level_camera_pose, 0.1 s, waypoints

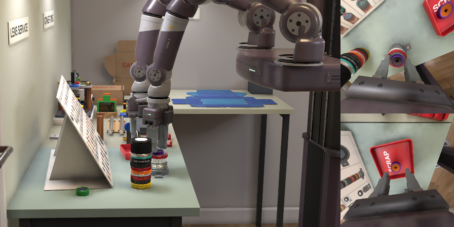R -87 475 1834, 2 100 -5, 97 0 26, 43. L -30 458 1668, -1 100 0, 56 0 83, 41. Base. Camera 542, 0 21 98, 100 -2 0
R478619708502600495597500526043 L492614667499600500556500583041 B500500500

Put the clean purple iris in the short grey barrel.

R482610708507596473598499522043 L493613667500600500555500583041
